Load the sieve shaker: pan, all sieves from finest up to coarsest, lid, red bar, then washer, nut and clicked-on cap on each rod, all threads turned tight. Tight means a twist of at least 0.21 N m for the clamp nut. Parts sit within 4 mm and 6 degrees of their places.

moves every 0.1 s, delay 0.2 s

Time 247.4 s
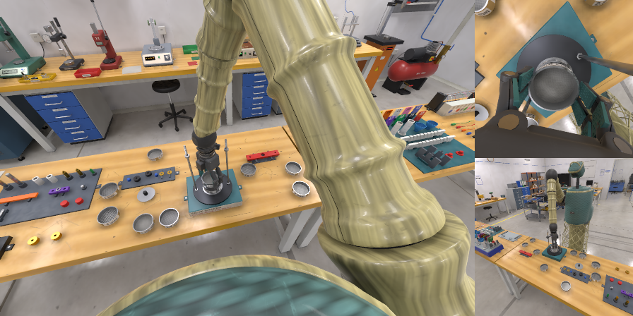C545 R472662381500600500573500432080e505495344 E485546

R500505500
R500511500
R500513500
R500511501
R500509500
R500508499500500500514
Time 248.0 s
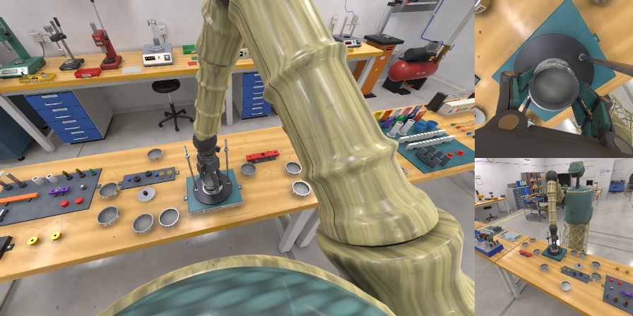C545 R473666381500600500573500432080e504499346 E485546

hold
R500501500
hold
hold
hold
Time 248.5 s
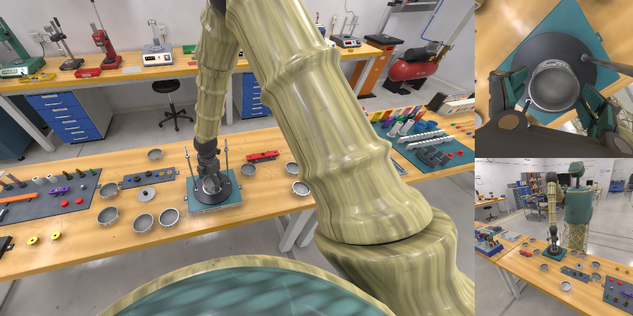C545 R473669381500600500573500432094e503501347 E485546

R499494500
R499485500
R500473500
R501463499
R500454500e519468481
R500450500e522467478
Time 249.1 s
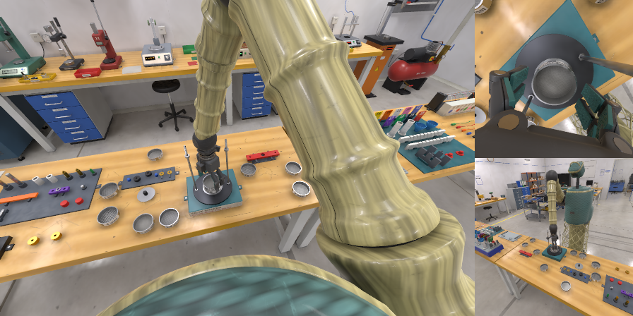C545 R473661381500600500573500432094e506492342 E485546

R500448500e523467476
R500448500e522469476
R500448500e523470476
R499448500e522473475
R500448500e521475474
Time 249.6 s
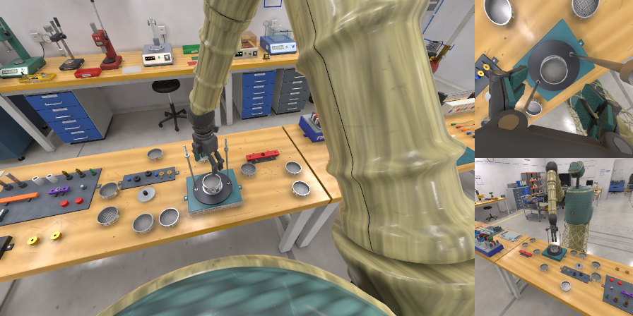C545 R473633381500600500573500432094e518475329 E485546

R500448501e521477475
R499453500e519480478
R499459500e516484481
R500471501e511490486
R500482500e507494492
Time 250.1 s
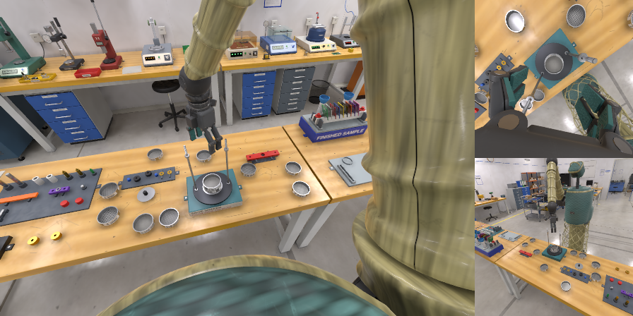C545 R472607381500600500573500432094e528463316 E485546

R500492500
hold
hold
hold
B500500501
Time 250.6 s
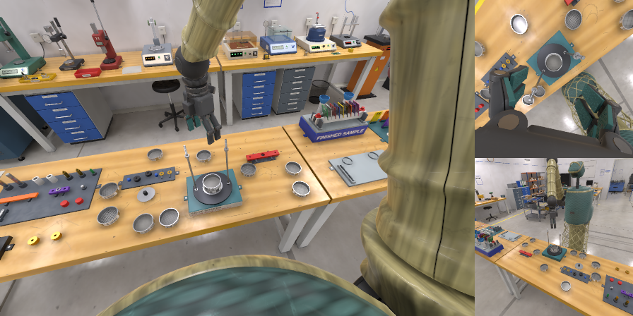C545 R473600381500600500573500432094e530462314 E485546

B500500510
B500500527
R497500500 B500500544
B500500556
R497500499 B500500562
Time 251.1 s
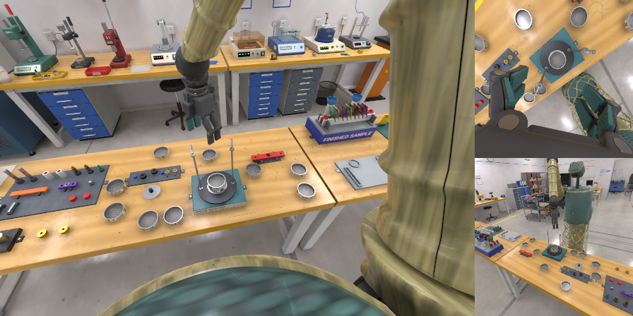C545 R472600381500600500573500432094e530462314 E485546

B500500561
B500500553
B500500538
R501500500 B500500520
R502500500
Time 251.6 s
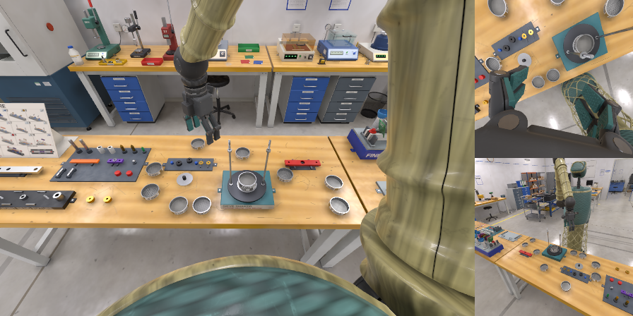C545 R472600381500600500573500432094e530462314 E485546

R503499500
hold
R500500500
hold
hold
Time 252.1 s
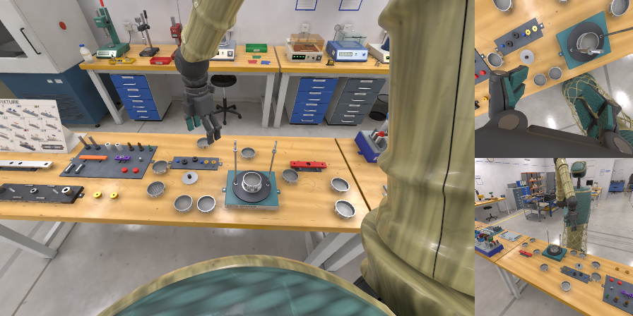C545 R473600381500600500573500432094e530462314 E485546

hold
hold
R499501499
R495509497500501500500
R491520495500502500500
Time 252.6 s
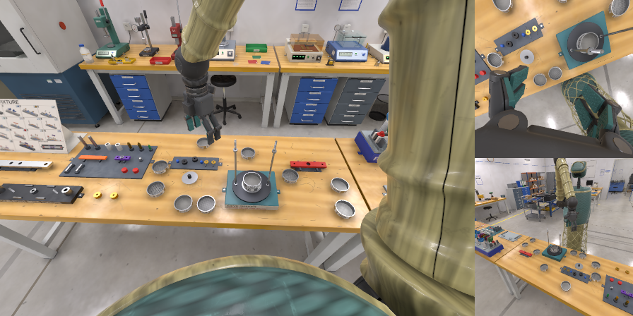C545 R473600381500600500573500432094e530462314 E485546

R485533492500504500500
R480542490500505500500
R479546489500505500500
R479547489500505500500e465522515
R479547488501505500500e465524514
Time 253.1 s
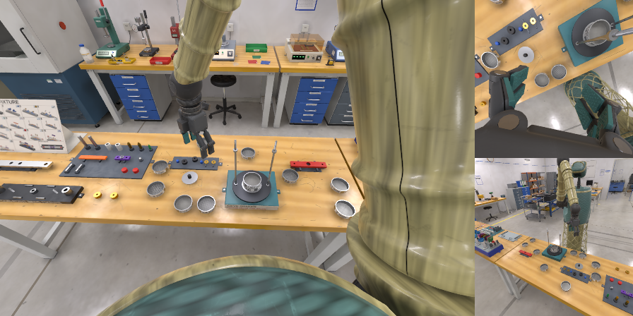C545 R464618377500600499568499427094e516469319 E485546

R479546488501505500500
R479546488500505501500
R479547488500505501500
R479547489500505500500e471532516
R479546489501506500500e477533519
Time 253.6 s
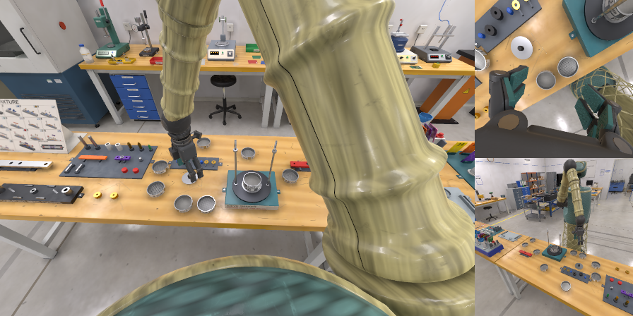C545 R453643371500600500561500421094e496484326 E485546

R479547489501506501500e481535522
R480546489500505501500e483536521
R483543491500504500500e486535520
R487538492500503500500e488532517
R492528495e490523510
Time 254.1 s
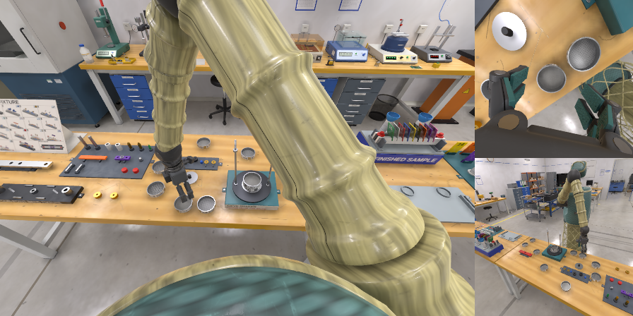C545 R442668366501600500553499415094e486503337 E485546

R497518498e492514504
R499507500e496506501
Re499501500
hold
hold
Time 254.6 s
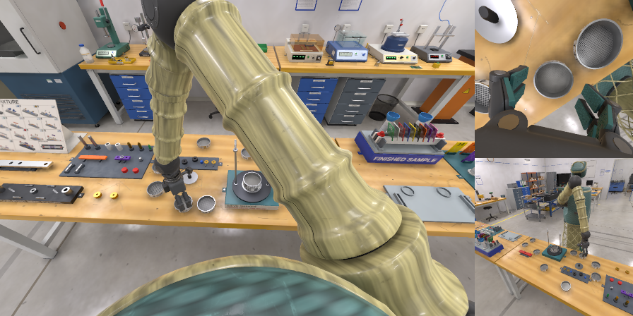C545 R440677364500600500552500415094e482510340 E485546

R500506499
R500512500
R500516500
R501517500e497514507
R501516499e499514509
R500513500e499511507
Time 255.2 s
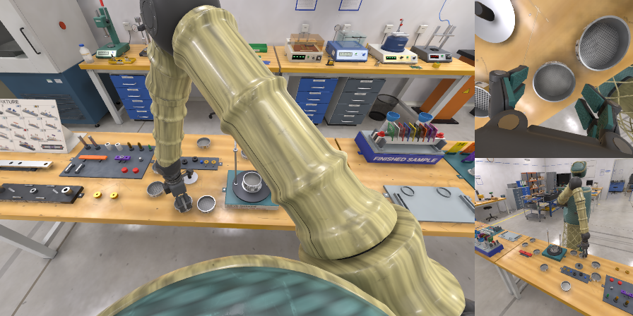C545 R440682364500600500552500415094e480515342 E485546

Re499506503
R499502500
hold
R500500499501501500474
hold
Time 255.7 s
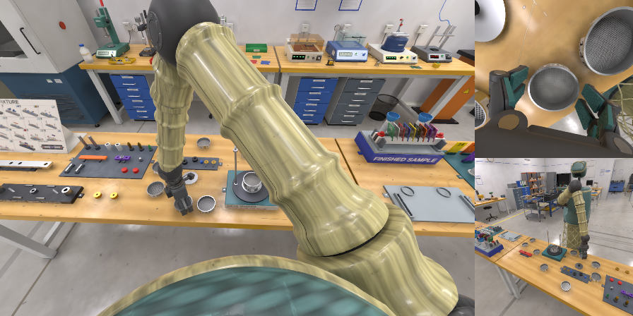C545 R440687365500600500552500415094e480518344 E485546

R500500500500500500500
hold
hold
hold
hold
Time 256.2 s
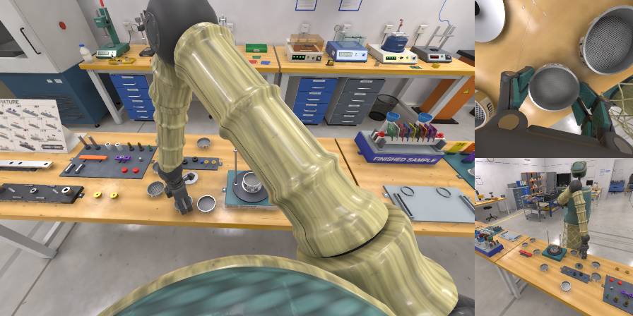C545 R440687365500600500551500414079e479518343 E485546

R500493499
R501484500
R504471501e517477498
R508462502
R514454504
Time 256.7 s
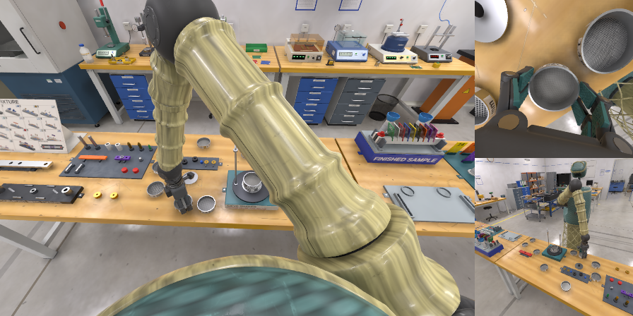C545 R440682364500600500551500414079e483513342 E485546

R519452505
R525451506
R528453507e544464496
R529454507
R530454508
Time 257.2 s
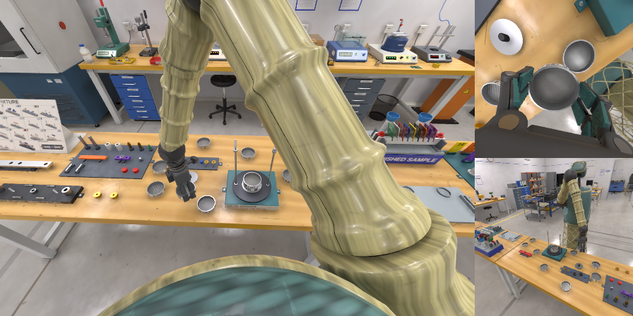C545 R450658367500600501551501414079e501492338 E485546

R530454508
R530454507e547471489
R529454508e548473488
R530454508e547475486
R530454508e546477483
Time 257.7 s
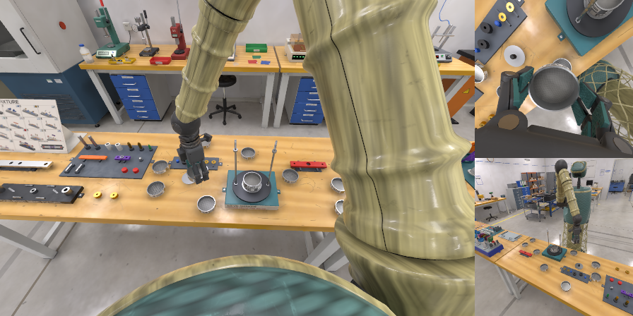C545 R466633371500600500551501414079e526475332 E485546

R529454507e545479481
R529455508e545481480
R530456509e544484480
R534459509
R538464510
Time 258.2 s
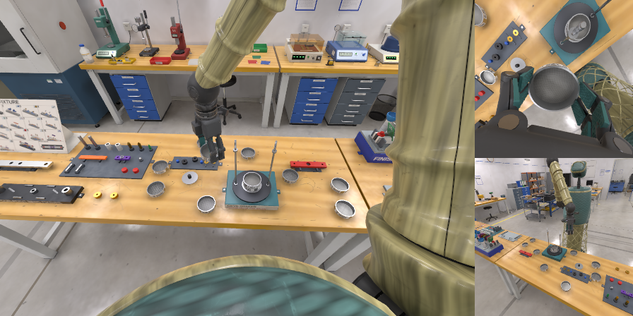C545 R482609375500600500551501414079e550464322 E485546

R543474511e542494486
R547486512e541499491
R548503513e534503498
R545516512e526507505
R535530509e513510513
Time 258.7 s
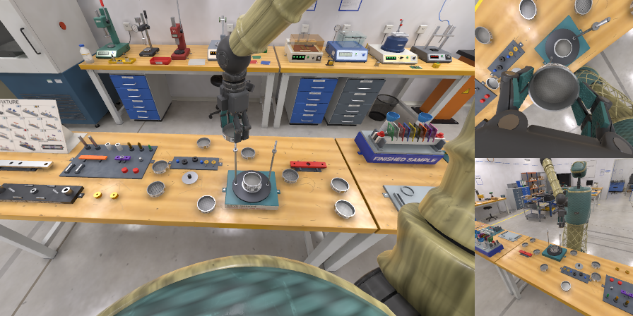C545 R504595380499600500551500414079e573462315 E485546

R524541506e500512520
R512550503e487515526
R504554501e479517530
R501555500e474519532
R500554500e473521533
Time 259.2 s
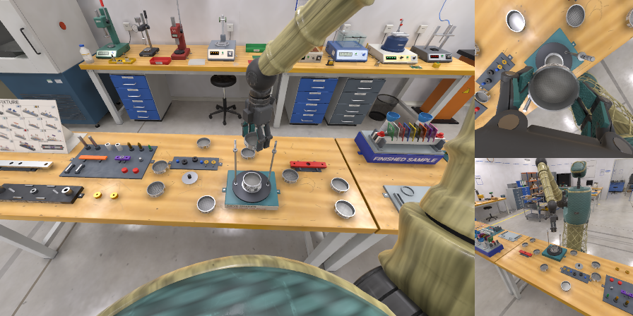C545 R518615383500600500551500414079e572469327 E485546

R500554499e472524533
R499554499e471526532
R499550499
R499543499
R500530500
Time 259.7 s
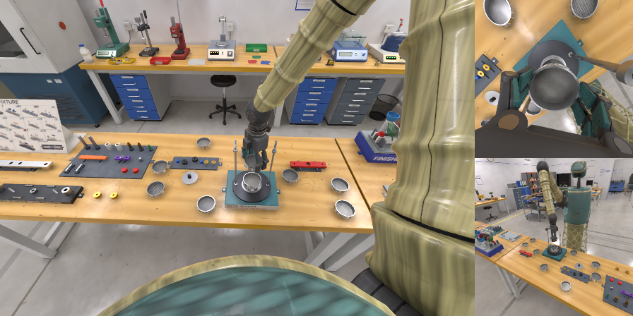C545 R519644383500600500551500414079e557483344 E485546

R500519499
R500509499
hold
R500499500
hold
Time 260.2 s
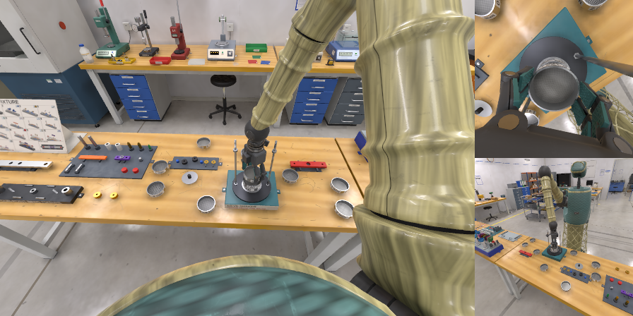C545 R518657383500600500551500414079e551489350 E485546

R500500500
R500505500
R499511499
R499513499
R499511500
R500509500e499507506
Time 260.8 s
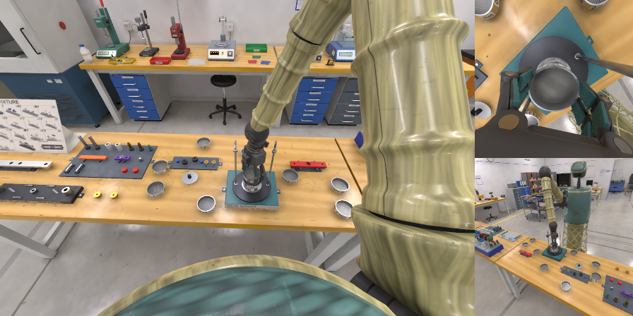C545 R518660383500600500551500414079e548491352 E485546

R500508499500500500515
R500505500
hold
hold
hold
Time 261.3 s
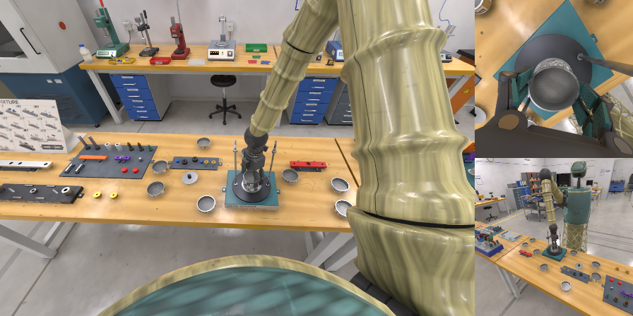C545 R518664383500600500551500414095e547494354 E485546

hold
R500493500
R500484500
R500471499
R500461499
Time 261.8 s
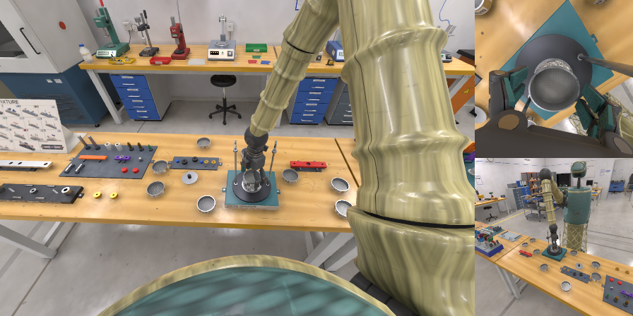C545 R519662384500600500551500414094e549491352 E485546

R499452500e529471473
R499447500e533471470
R500445500e532472468
R499446501e529475469
R494449506e524481474
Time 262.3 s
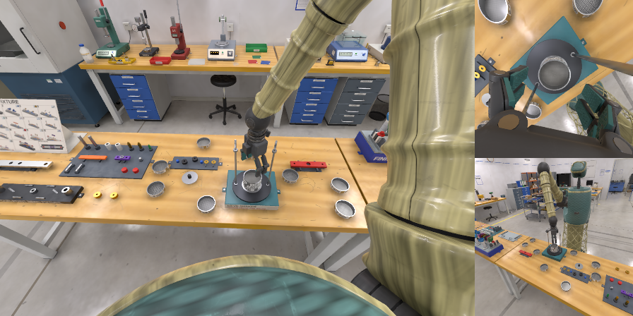C545 R518638384500600500551500414094e563476337 E485546

R489454513e517487481
R482465523e505497494
R475477532e493505508
R469493538e483514521
R467507540e476520528
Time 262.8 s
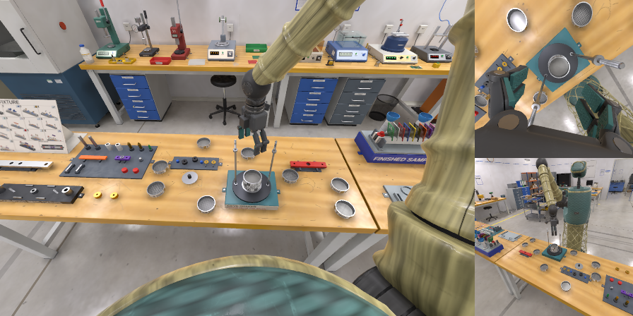C545 R513614391500600500551500414094e569471331 E485546

R468520538e472526532
R470526537e471529533
R471530537e471532533
R470531537e471533531
R470531536e472536530
